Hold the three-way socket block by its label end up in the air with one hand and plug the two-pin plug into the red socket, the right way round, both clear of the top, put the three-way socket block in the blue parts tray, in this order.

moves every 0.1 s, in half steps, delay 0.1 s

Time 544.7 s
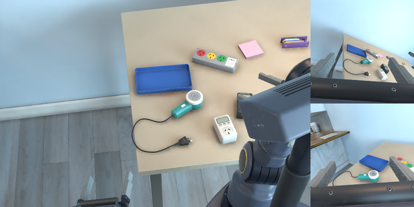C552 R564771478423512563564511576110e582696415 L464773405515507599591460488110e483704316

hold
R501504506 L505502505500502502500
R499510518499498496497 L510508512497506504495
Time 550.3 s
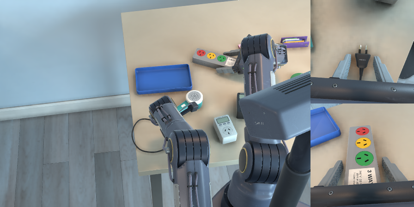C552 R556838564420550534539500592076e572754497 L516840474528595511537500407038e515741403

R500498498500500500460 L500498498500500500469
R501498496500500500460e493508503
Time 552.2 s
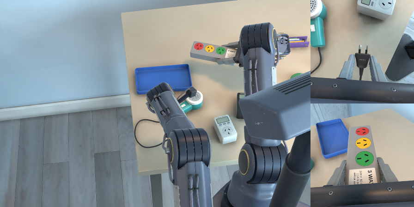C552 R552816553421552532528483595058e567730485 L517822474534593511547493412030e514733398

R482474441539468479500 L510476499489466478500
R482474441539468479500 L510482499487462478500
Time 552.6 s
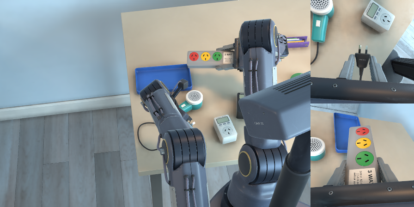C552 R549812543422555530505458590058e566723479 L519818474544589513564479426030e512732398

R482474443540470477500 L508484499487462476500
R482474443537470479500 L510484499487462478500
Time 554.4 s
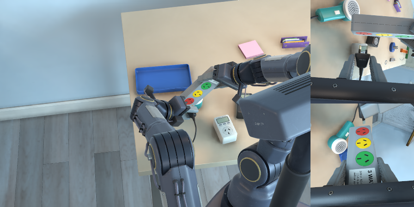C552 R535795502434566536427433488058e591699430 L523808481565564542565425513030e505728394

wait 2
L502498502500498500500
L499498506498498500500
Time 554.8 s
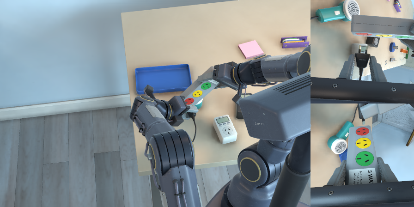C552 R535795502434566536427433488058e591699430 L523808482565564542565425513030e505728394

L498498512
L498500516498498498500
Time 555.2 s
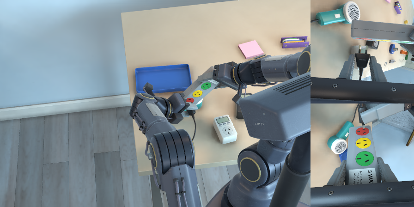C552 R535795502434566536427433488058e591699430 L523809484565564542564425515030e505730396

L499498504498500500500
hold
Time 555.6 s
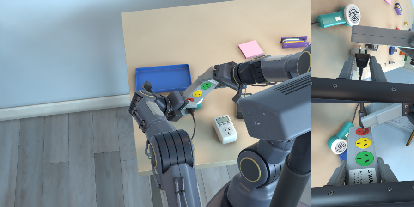C552 R535795502434566536427433488058e591699430 L523809486565564541564425516030e505732397

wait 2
L503496496
hold
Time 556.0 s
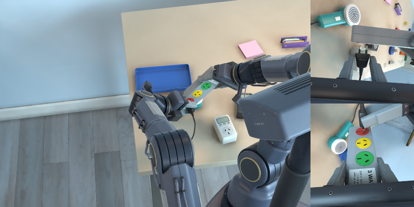C552 R535795502434566536427433488058e591699430 L523809486565564541564425516030e505732397

hold
hold
L500500500
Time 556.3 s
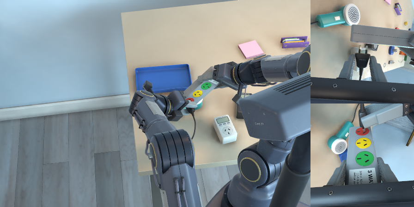C552 R535795502434566536427433488058e591699430 L523808486565564541564425516030e505732397

L499500504
L499498504
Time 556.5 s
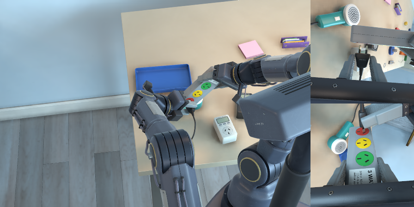C552 R535795502434566536427433488058e591699430 L523809487565564541564425516030e505732397

L499498504
L499498504
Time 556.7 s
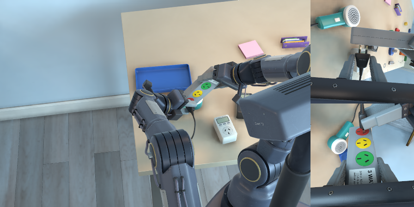C552 R535795502434566536427433488058e591699430 L523808487565564541564425516030e505733397

L499498504
L500498502502500500500
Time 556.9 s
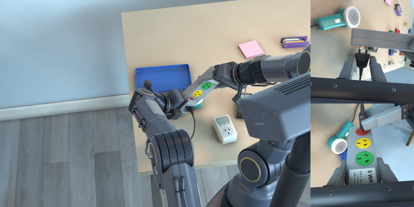C552 R535795502434566536427433488058e591699430 L522809488565564541564425517030e505734398

hold
hold
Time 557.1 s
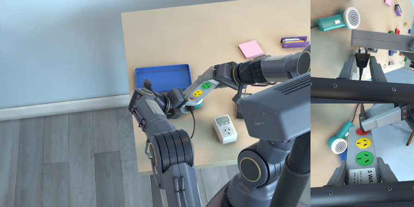C552 R535795502434566537427433488058e591699430 L522809488565564541564425516030e505734398

L502498502
L501498506
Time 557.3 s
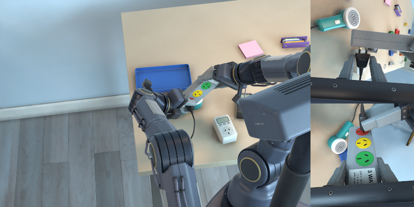C552 R535795502434566537427433488058e591699430 L522809488565564541564425516030e505734398

L499498510502500500500
L499498508
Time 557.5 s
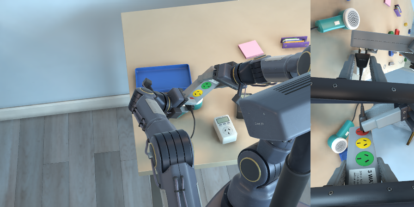C552 R535795503434566538427433489058e591699429 L522809489565564541564425516030e505734398

L499496508498496500500
L501496508496494499500
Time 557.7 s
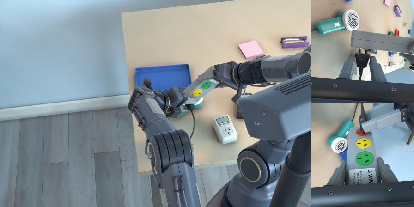C552 R535795503435565538426433489058e591699429 L522809490565564541564425516030e505735399

L499500506504502503500
L495502503514510504500
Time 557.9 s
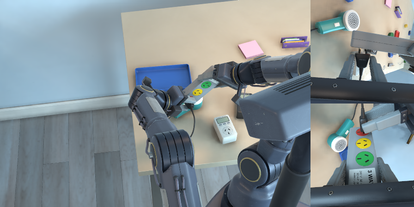C552 R535795503435565539426433489058e592699429 L522808491564565541564425518030e505736399

L497500504506502501500
L502496502492490497500
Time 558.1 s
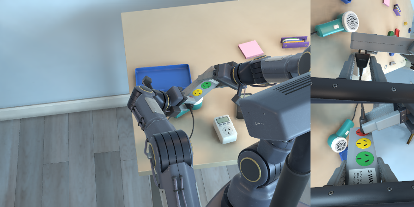C552 R535795503435565538426433489058e592699429 L522809491565563541565425513030e504736399

L502498502498496500500
L498500502510508501500
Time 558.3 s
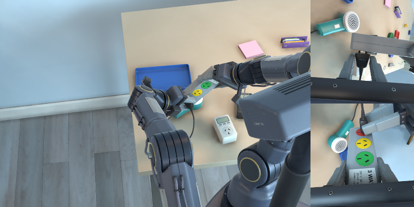C552 R535795503435565538426433489058e591699429 L522809491565564541564425516030e505736399

L500498502504502501500
L502496500492490499500
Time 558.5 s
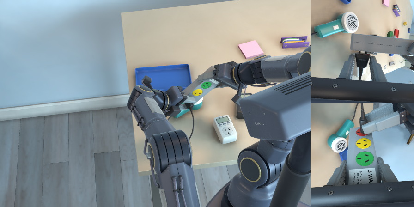C552 R535795503435565538426433489058e591699429 L522809491566563541565425512030e504737399

L502496500498496500500
L498500500510508501500e499508504
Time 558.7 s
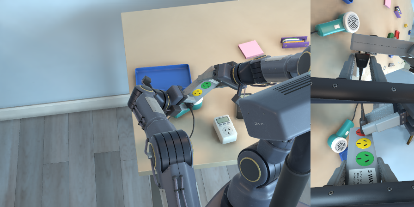C552 R535795503435565538427433489058e591699429 L522809491564565541564425517030e505736399

L500500502504502501500
L504496503492490499500
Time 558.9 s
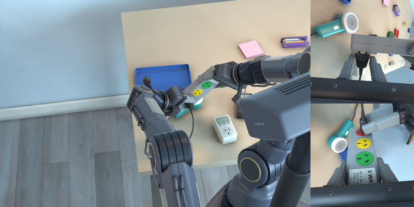C552 R535795503435565538426433489058e591699429 L522809491566563541565425513030e505737400

L502496500498496500500
L498500500510508501500
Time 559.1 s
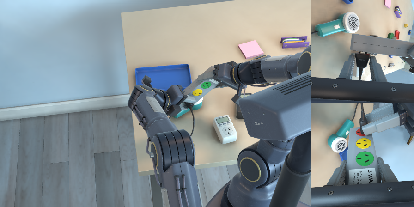C552 R535795503435565538427433489058e591699429 L522809492565564541564425516030e506737400

L500500502504500501500
L502496502492490499500
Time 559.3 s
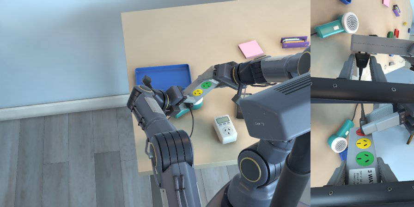C552 R535795503435565538426433489058e591699429 L522809492565563541565425513030e505737400

L502496500498498500500
L498500500510508501500
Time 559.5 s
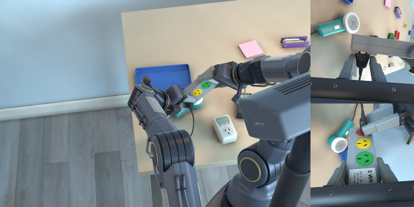C552 R535795503435565538427433489058e591699429 L522809492565564541564425516030e505737400

L500500500504500501500
L502496500492490499500
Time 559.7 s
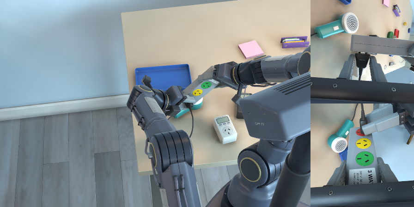C552 R535795503435565538426433489058e591699429 L522809492566563541565425512030e505737400

L502496500498498500500
L498500502512510502500
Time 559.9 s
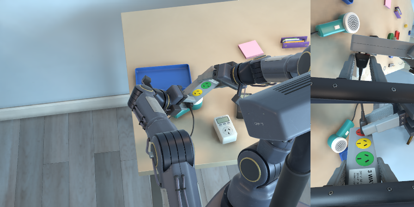C552 R535795503435565538427433489058e591699429 L522809492565564541564425516030e505737400

L498500502508506501500
L502498500498496500500
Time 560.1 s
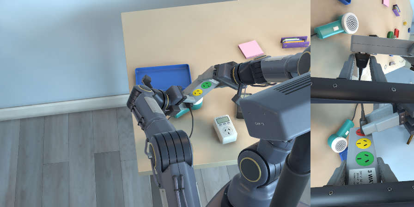C552 R535795503435565538426433489058e591699429 L521809492566563541565425511030e504738400

L504496501496494499500
hold
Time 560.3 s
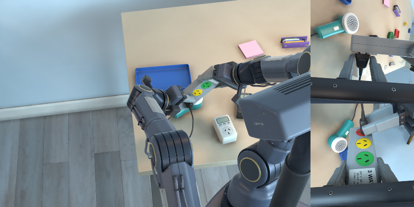C552 R535795503435565538426433489058e591699429 L522809492565564541565425514030e505737400

L500498500
L500498500
L500498500500498500500
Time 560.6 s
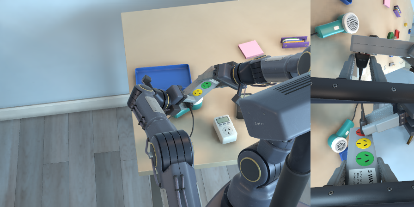C552 R535795503435565538426433489058e591699429 L522809492565564541565425514030e505737400

L502496502496494499500
L502496502494492499500
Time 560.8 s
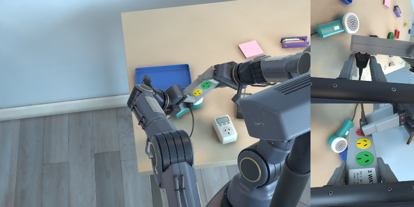C552 R535795503435565538426433489058e591699429 L522809492565564541565425515030e505737400

L500498502504500501500
L498500502514510502500
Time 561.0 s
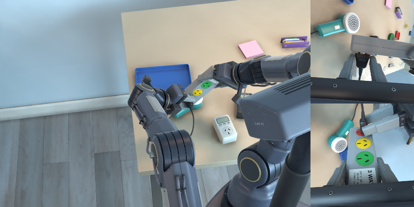C552 R535795503435565538427433489058e591699429 L522809492564565541564425518030e506737400

L500498502504502501500
L502496502492490499500
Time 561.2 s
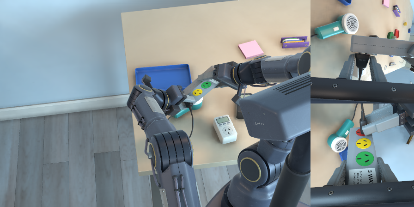C552 R535795503435565539427433489058e592699429 L521809492566563541565425512030e504738400

L502498502500496500500
L498500502512508502500
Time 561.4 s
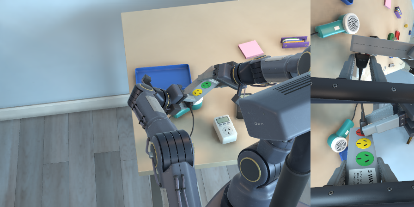C552 R535795503435565538427433489058e592699429 L522809492564565541565425516030e505737400

L498498502504502501500
L502496500490490499500
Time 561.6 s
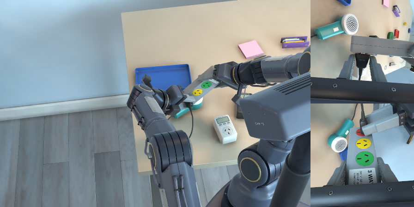C552 R535795503435565539426433489058e592699429 L521809493565564541565425513030e504738400

L502498500498496500500
L498500502512508502500
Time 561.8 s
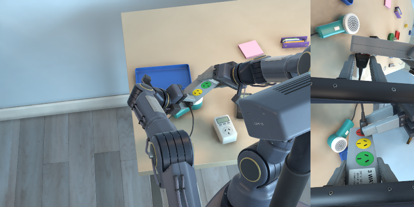C552 R535795503435565538427433489058e592699429 L522809492564565541565425516030e505737400

L498500502504502499500
L502496502490490499500
